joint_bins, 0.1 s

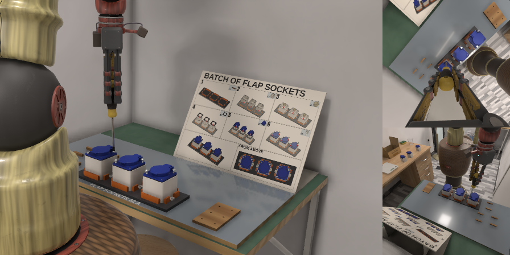R joints -33 17 27 81 0 54 -104, 553 332 251, 1 0 -100, -68 -73 0, 31. Torso joints 280. Camera -309 -507 559, 79 53 -31, 57 -82 5

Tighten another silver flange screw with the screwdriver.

128 128 128 128 128 128 171 42 128
